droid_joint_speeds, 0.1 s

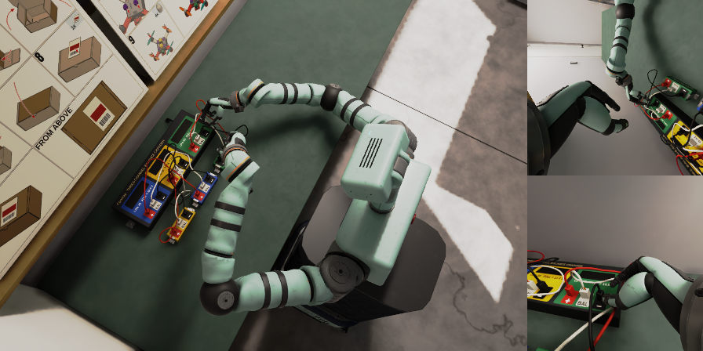R joints 62 39 -30 92 66 -68 92, 664 -75 87, 13 70 -70, 98 -18 0, 8, tips 12 25 105, 13 54 106, 6 36 60. L joints 107 66 -56 112 110 -70 -5, 524 59 291, 64 0 -76, 0 100 0, 10, tips 12 -24 104, 12 -56 106, 6 -37 62. Torso joints 172. Base. Camera 262 490 1333, 11 -36 -93, -88 -47 8

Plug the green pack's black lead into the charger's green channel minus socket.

[0.06, 0.11, 0.06, 0.06, 0.17, -0.11, 0.03, 0.89, 0.000, 0.000, 0.000, 0.000, 0.000, 0.000, 0.000, 0.000, 0.000, 0.00, 0.00, 0.00, 0.00, 0.00, 0.00, 0.00, 0.88, 0.000, 0.000, 0.000, 0.000, 0.000, 0.000, 0.000, 0.000, 0.000, 0.000, 0.000, 0.000, 0.00]
